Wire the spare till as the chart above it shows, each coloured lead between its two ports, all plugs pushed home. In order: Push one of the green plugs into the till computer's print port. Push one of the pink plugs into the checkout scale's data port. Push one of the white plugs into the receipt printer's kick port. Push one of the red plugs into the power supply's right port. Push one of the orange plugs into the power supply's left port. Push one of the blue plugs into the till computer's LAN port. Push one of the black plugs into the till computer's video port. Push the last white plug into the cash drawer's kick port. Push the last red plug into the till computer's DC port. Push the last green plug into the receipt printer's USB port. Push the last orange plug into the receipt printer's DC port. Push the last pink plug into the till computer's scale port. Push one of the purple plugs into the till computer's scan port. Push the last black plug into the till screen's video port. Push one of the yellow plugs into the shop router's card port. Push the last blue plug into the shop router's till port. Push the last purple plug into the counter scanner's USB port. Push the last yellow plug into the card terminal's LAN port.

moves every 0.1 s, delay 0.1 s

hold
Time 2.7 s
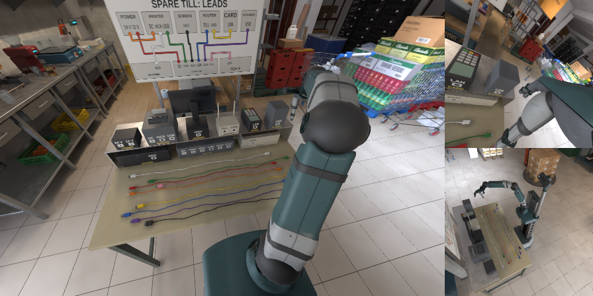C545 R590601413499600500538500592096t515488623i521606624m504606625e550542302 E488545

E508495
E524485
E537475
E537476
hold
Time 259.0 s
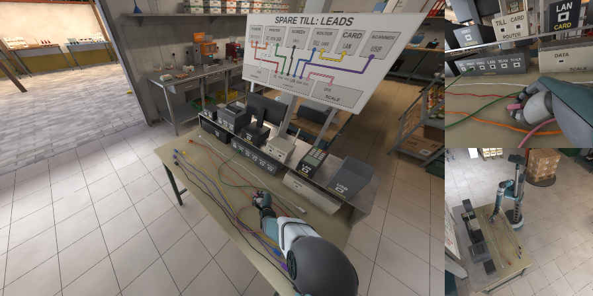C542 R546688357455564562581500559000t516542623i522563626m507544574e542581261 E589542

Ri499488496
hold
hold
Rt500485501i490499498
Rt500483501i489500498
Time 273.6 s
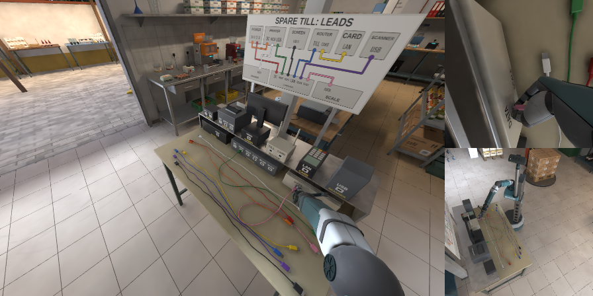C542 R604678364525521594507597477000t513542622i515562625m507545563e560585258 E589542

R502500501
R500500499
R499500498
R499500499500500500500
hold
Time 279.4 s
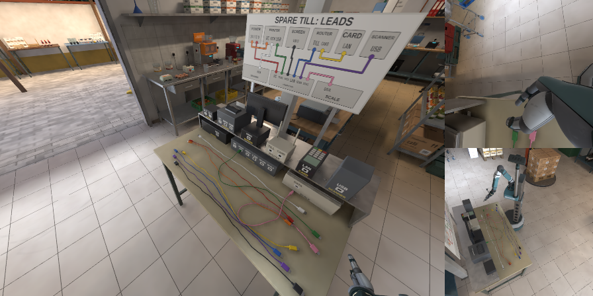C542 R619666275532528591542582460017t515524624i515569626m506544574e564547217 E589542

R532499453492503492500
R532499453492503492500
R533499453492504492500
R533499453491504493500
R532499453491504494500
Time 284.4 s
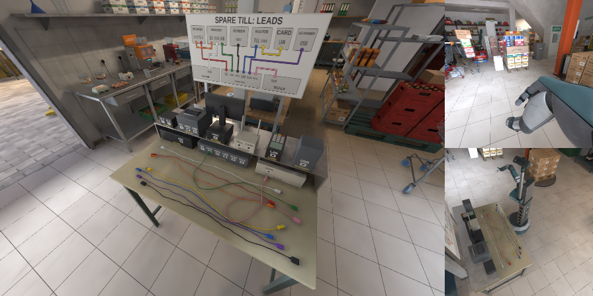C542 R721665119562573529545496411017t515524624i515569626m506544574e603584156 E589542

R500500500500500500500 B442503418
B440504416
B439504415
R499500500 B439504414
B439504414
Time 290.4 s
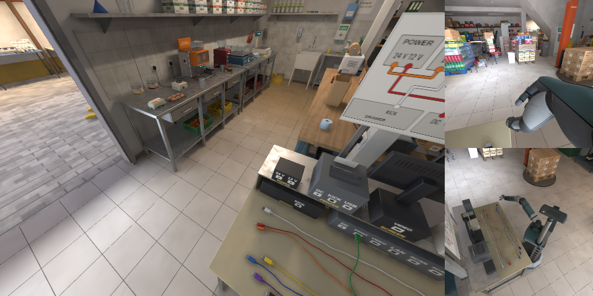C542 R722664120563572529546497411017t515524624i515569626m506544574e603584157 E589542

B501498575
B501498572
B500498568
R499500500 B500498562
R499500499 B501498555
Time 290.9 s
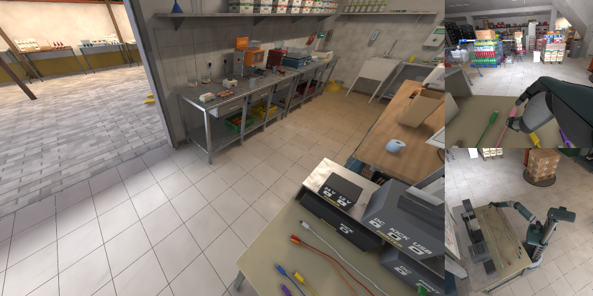C542 R722664120563572529546497411017t515524624i515569626m506544574e603584157 E589542

B501498548
B501498541
R500500500 B501498533
B502498524
R500500499 B502498517
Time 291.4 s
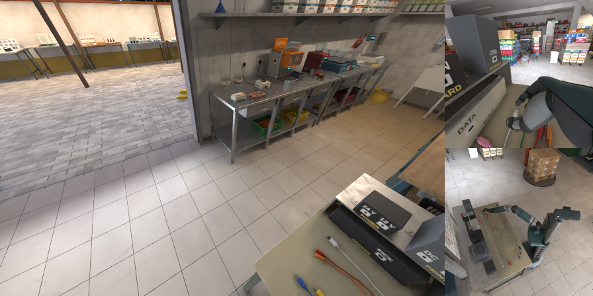C542 R722664120563572529545496411017t515524624i515569626m506544574e603584156 E589542

R500500498 B502498509
hold
hold
R500500501
hold
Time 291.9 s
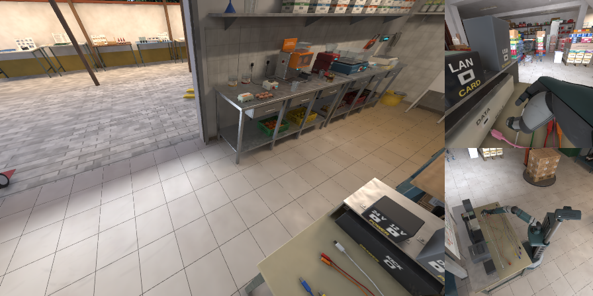C542 R722664119563572529545496411017t515524624i515569626m506544574e603584157 E589542

hold
hold
B500500500 E497500
E485500
E463500
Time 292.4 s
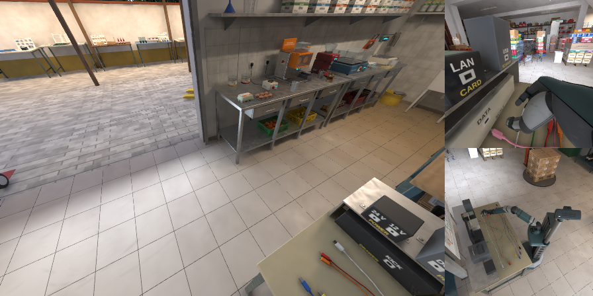C542 R722664121563572529546496411017t515524624i515569626m506544574e604584157 E588542

E436500
E407500
E382500
E360500
E343500
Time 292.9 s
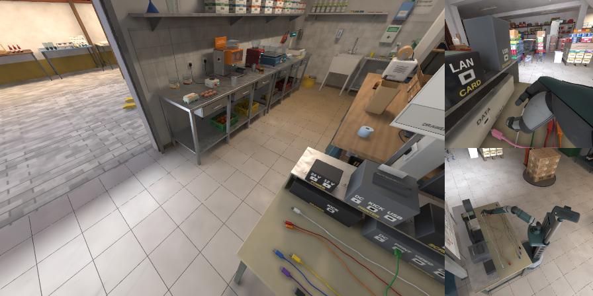C542 R747664222545572552578496438017t515524624i515569626m506544574e623584206 E564542

E331500
E326500
E327500
E334500
E347500
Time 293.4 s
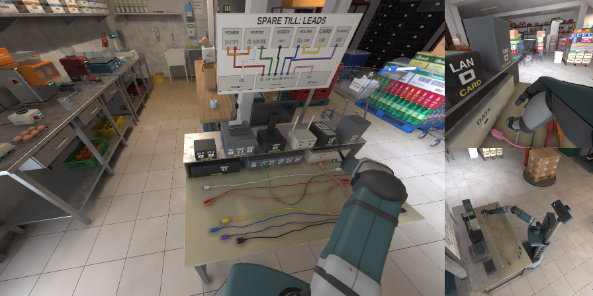C542 R658664418487572568597496523017t515524624i515569626m506544574e593584311 E512542

E366500
E389500
E416500
E446500
hold
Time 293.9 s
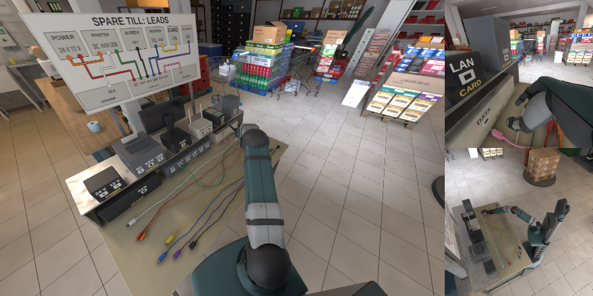C542 R512664474449572546564496577017t515524624i515569626m506544574e525584351 E476542

hold
hold
hold
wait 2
R499502501
R493510506500500501500
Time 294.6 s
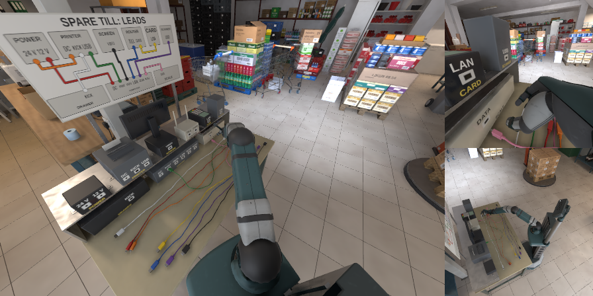C542 R496664475446572543559496581017t515524624i515569626m506544574e517584352 E472542

R487519512499500502500
R483526517499499502500
R482529518499499502500
R486527513
R492523508500500501500
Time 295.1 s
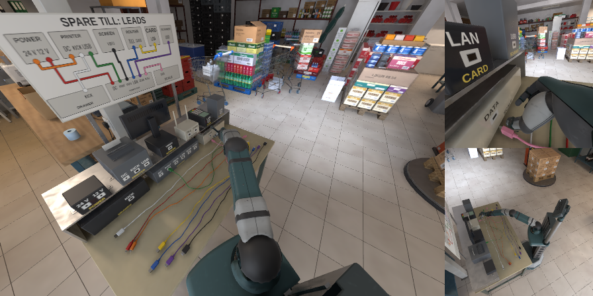C542 R489676482443571541558500581017t515524624i515569626m506544574e514599357 E472542

R497518504
R499515501
R500511500
R500508500
R500505500
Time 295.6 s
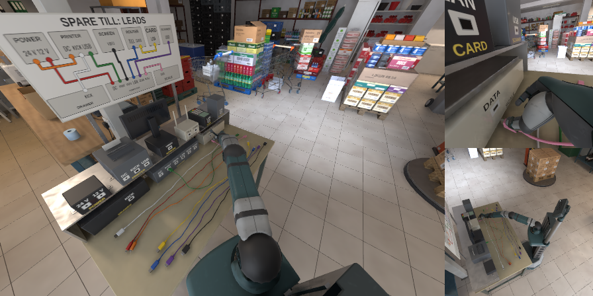C542 R487684483443571541558500581017t516524624i515569626m506544574e513609359 E472542

R500505500500500500500
R499504499t497499500
R498504497t496499500
R497504496
R497504496500499500500t495498500
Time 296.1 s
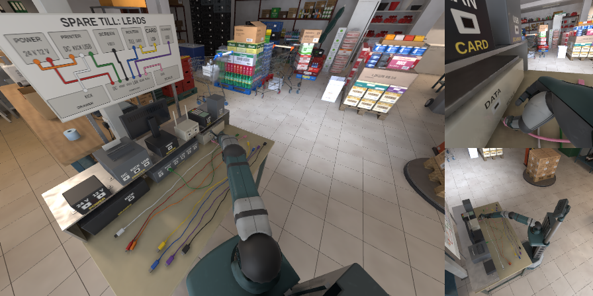C542 R486684483442570541558500581017t518524624i515569626m506544574e512609359 E472542

R497503496t494500500
R497502495
R496501495
R496500495500499500500
R495498495t502501500
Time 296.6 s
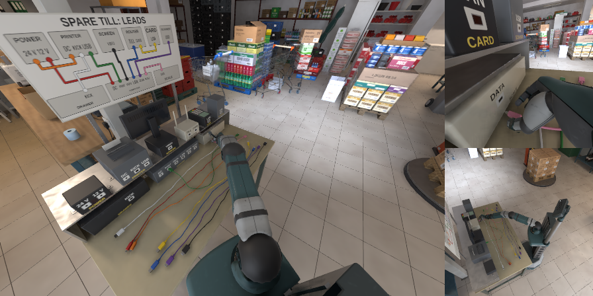C542 R484685480442570541557500582018t512523624i515569626m506544574e512607358 E472542

R495498494500499500500
R494497493t503500500
R494496493500499500500
hold
R498499499
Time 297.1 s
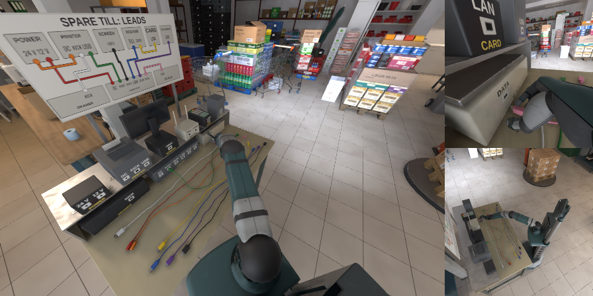C542 R481684477441570540556500583018t515524624i515569626m506544574e510602357 E472542

R499500500
hold
hold
hold
R501499496
R502498493
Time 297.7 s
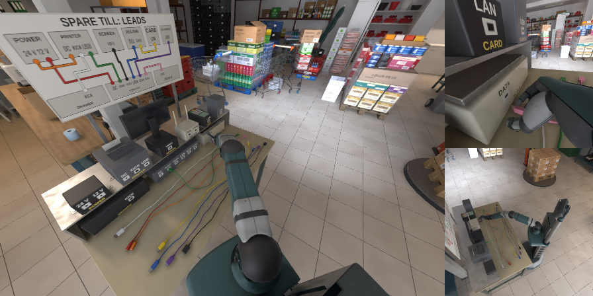C542 R481684476441570540556500583018t515524624i515569626m506544574e510602357 E472542

R501500494
R500504497
R499505500
R500504500
R501504501i499501500
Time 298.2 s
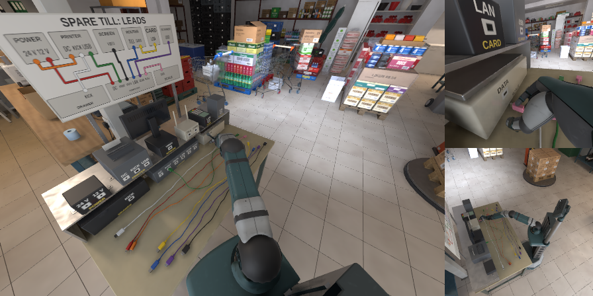C542 R481684475441570540556500583017t515524624i516569626m506544574e510600357 E472542

R502504503
R503504504i499502500
R504503504i498504500
R504504505499501500500i498505500
R504504505i498505501
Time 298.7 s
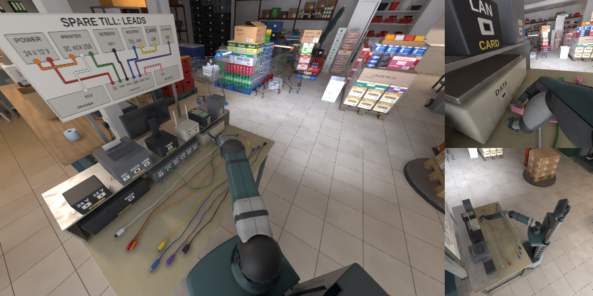C542 R483684476441570540556499583017t515524624i516568625m506544574e511601357 E472542

R503504504i499503501
R503502503
R502501502
Ri500499500
Ri500498499
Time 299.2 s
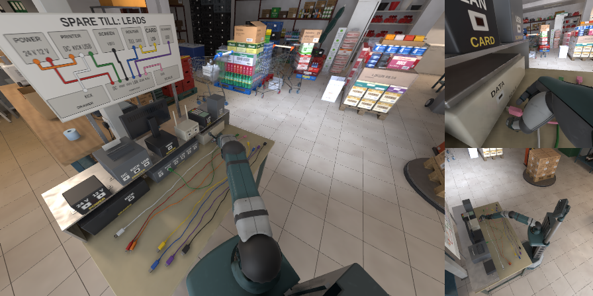C542 R484685478442571540557500582019t515524624i514573626m506544574e511604357 E472542

Ri501497499
hold
hold
R502501505500500500500
R504503510500501500500
R504503510
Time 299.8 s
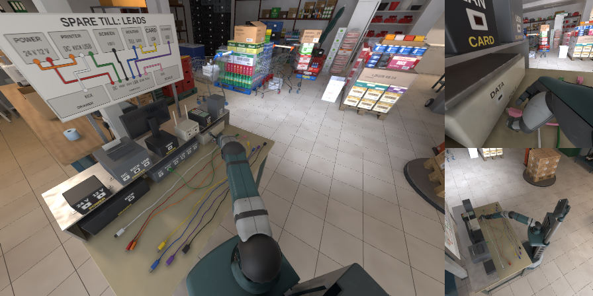C542 R485685479442571540557500582018t515524624i515570625m506544574e512605358 E472542

R504502507
R504500504
R504499504500501500500
R503499504
R503499504
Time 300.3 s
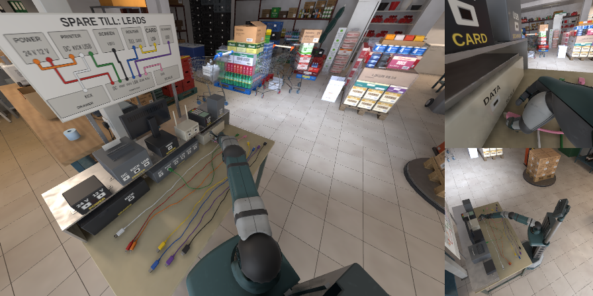C542 R487686483442571541558500581018t515524624i515570625m506544574e513610358 E472542

R503500504
R504499504
R504499504
R503498504500501500500
R503499504
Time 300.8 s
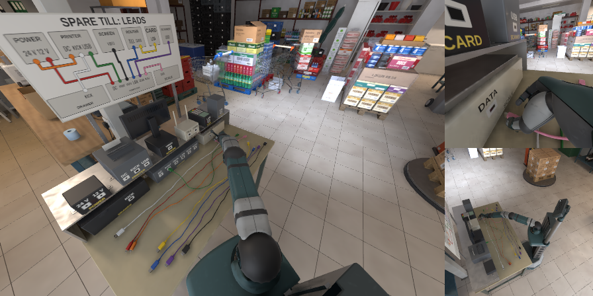C542 R488685485443571541559500581018t515524624i515570625m506544574e513613359 E472542

R503499504
R503499503
R503498503
R504499503
R504500504500501500500
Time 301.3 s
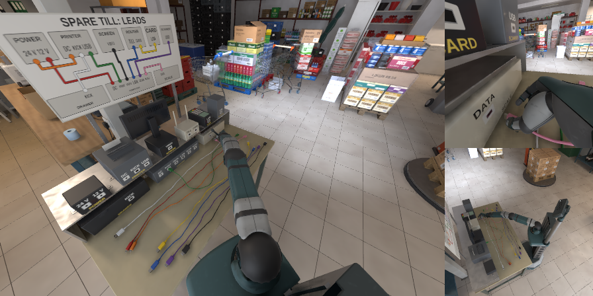C542 R490685487443571542559500581018t515524624i515570625m506544574e514616359 E472542

R503501504
R502501504
R502502502
R501502501
R501500501
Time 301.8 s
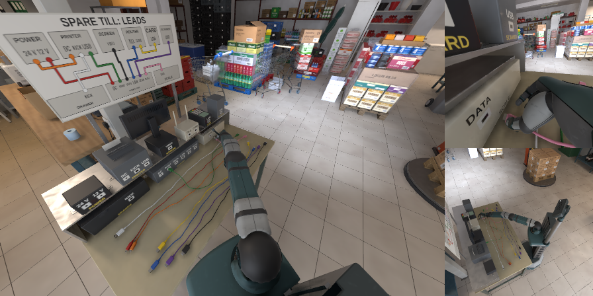C542 R491686488444571542560500580018t515524624i515570625m506544574e515620359 E472542

hold
hold
hold
hold
R499497500
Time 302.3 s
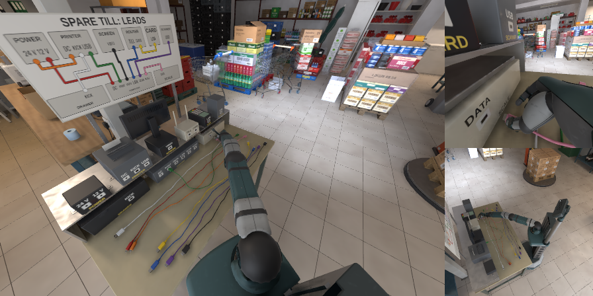C542 R491686488444571542560500580018t515524624i515570625m506544574e515621359 E472542

R499495499
R497494496
R496495493
R494498490500499500500
R493501489
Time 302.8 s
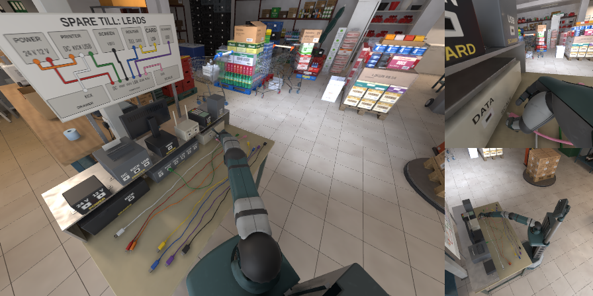C542 R490683486443571542560500580018t515524624i515570625m506544574e514615359 E472542

R494502490500499500500
R495502492
R497502495
hold
hold
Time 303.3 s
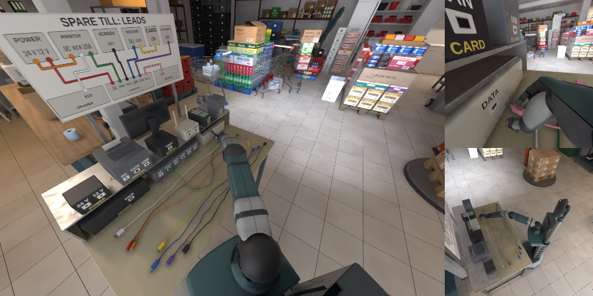C542 R488684482443571541559500581018t515524624i515570625m506544574e513609358 E472542

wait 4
R499500500
hold
hold
hold
R503500501
R505500502
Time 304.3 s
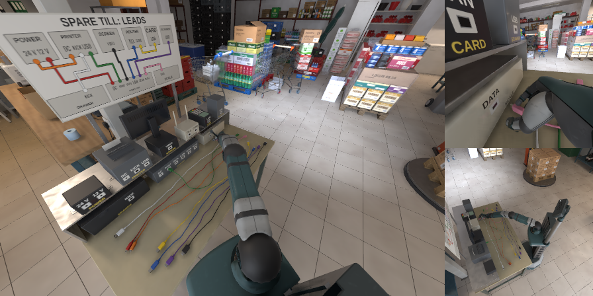C542 R487684482442571541558500581018t515524624i515570625m506544574e513609358 E472542

R506501503500501500500
R505503503
R503505502
R501507501
R499505499
